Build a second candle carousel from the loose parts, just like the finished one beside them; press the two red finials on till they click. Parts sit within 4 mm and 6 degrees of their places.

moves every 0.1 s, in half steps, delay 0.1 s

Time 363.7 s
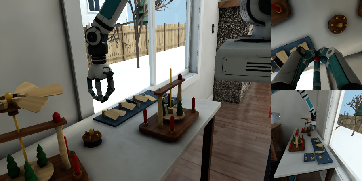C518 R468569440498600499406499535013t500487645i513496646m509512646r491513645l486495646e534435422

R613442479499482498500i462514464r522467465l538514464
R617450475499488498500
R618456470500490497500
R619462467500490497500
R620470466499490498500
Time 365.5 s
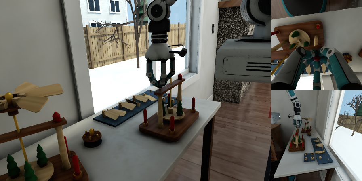C518 R524553426500600499401500514013t500487645i513496646m509512646r491513645l486496646e577405410

hold
hold
R506498501
R508502501r521466464l537515465
R507512503
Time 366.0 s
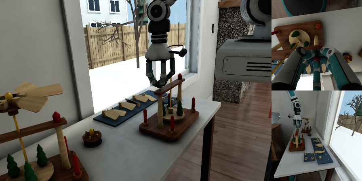C518 R524554426500600499401500514013t500487645i513496646m509512646r491513645l486496646e577405410

R504522502
R501516502
hold
hold
hold
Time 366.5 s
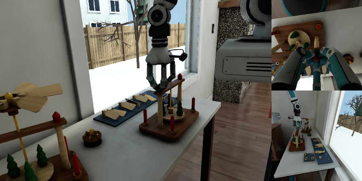C518 R525557426500600499401500514013t500487645i513496646m509512646r491513645l486496646e574406411

R503500500
hold
R503508500
R503516500
R503522500
R503528500i461513463m476466463r523468465l539512463
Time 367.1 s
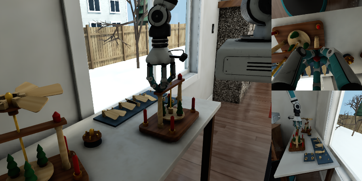C518 R525557426499600499401499514013t500487645i513496646m509512646r491513645l486496646e573406411

R503528500
hold
hold
R506528501
R506526501
R504516499
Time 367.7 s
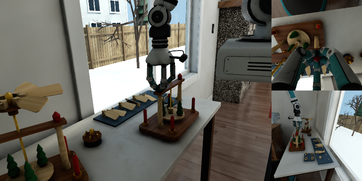C518 R524558426499600499401499514013t500487645i513496645m509512646r492513645l487496645e572407412

R504506499
R503496500
R503488500
R501486502
hold
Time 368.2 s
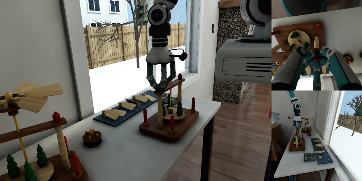C518 R525556426500600499401500514013t500487645i513496646m509512646r492513645l487495645e574406411

hold
hold
R503504500
R503510500
R503508500
hold
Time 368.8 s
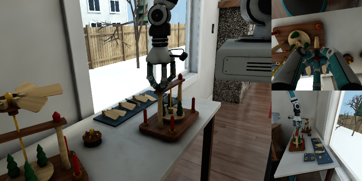C518 R525557426500600499401500514013t500487645i513496646m509512646r492513645l487495645e574406411

hold
Rt500523484i469510474m480473474r518474476l531511475
R501500502t500508495i488504493m492489493r507490493l512504493
Rt500499500i500500501m500499500r500499500l501500500
Ri501500500m501500500r500500499l500499500
Rm500500499r500500499l500500499
Rt500500499i500500499m500500499r500500499l500500499
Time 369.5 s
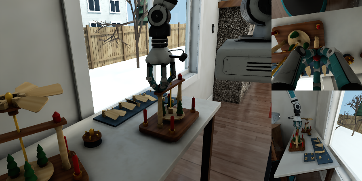C518 R525557426500600499401500514017t500485646i515495647m510514647r490514646l485494646e573406411

Rt500498499i502500499m501502499r499502500l498500499
Rt500492500i507498499m504505500r496505500l493498500
Rt500489501i510497500m505507500r494508501l490498500
Rt500493501i507498501m504505501r495505501l493498501
Rt500497501r498502501
hold
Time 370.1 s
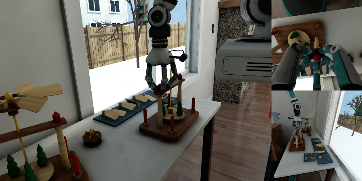C518 R525558426500600499401500514034t500475646i523492646m514520646r485521646l477493646e573406411

R503494500
R503476500
R498458501
R488458501
R471466501
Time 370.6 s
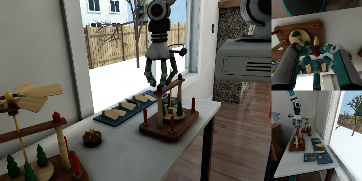C518 R524552426499600499401499514035t500475647i524492647m515521647r485521646l476492646e578405410

R442476497
R413486496500498500500
R398504494
R394522492500500500500
R395538494
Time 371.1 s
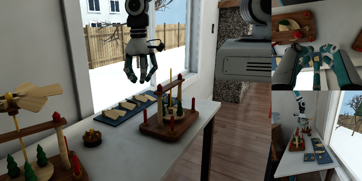C518 R503549425500600499401500513035t500475647i524492647m515521647r485521646l476492646e570407410

R396546498501500502500
R398550502
R400552505
R405558504
R411566502
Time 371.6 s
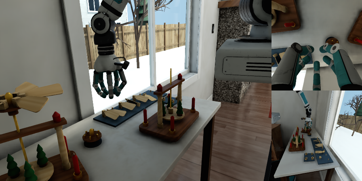C518 R474562424501600500401501513035t500475647i524492647m515521647r485521646l476492646e544423412

R417574498
R426574496
R457546499501500502500
R488514501
hold
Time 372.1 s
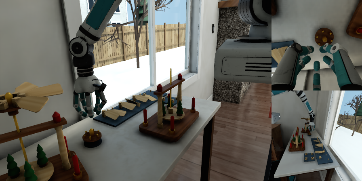C518 R455579424501600500401501513035t500475647i524492647m515521647r485521646l476492646e526443413

hold
R503498500
hold
B495501500
R503498500 B484502500
B470504500
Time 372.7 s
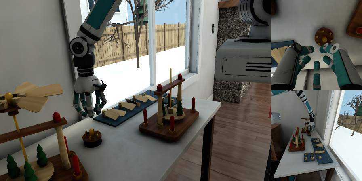C518 R456579423500600500401500513035t500475647i524492647m515521647r485521646l476492646e527443413

B464505500
B469505501
B483502501
hold
hold
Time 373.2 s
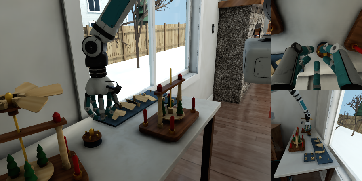C518 R469578413500600501401500513035t500475647i524492647m515521647r485521646l476492646e539443404

hold
hold
hold
hold
hold
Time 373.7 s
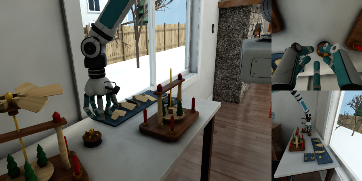C518 R468579414500600500401500513035t500475647i524492647m515521647r485521646l476492646e538443404

hold
R477510502t500503500i497501500m498498500r501498500l502501500
R452522502t500503499i496501499m497496499r502497499l504501499
R446532499t500511495i485505493m491487493r509487493l515505493
R452532498t500501500i499500500m499499500r501499500l501500500
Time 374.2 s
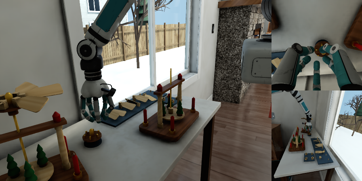C518 R463581414500600500401500513031t500477646i522493646m514519647r486519646l477493646e535448404

R472518498t500504498i494502497m496495497r504495497l505502497
Rt500495503i506498504m504505504r497505504l494498504
Ri505498502m503504502
hold
R503502500
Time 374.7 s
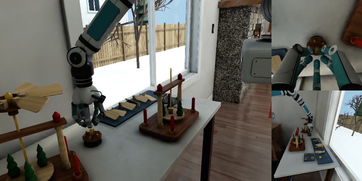C518 R456586414500600500401500513025t500479646i519494646m512516646r488516646l480494646e532455404

R503516500r499501500
R503530500498502501500
R503532500
R503526500
R503512500
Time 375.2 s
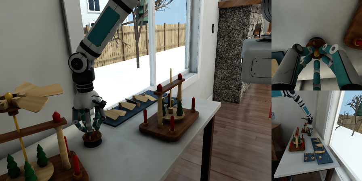C518 R456591414500600500401500514029t500477647i522493646m513518646r487518647l479493647e530459404

R503502500
hold
hold
Rt500504500i497501500m498497500r502497500l504501500
Rt500506500i496501500m497496500r503496500l505502500
Rr503496500l506502500
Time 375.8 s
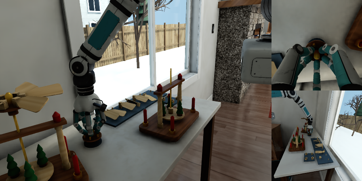C518 R456594414500600500401500514026t500479647i521493646m512517647r488517647l480494647e530460405

Rt500506500i496502500m497496500r503495500l506502500
Rt500506500i496502500m497496500r503495500l506502500
Rt500506499i496502500m497496500r503495499l506502499
Rt500506499i495501500m497496500r504495499l506502499
Rt500500499i495501500m500500499r501499499l501500499
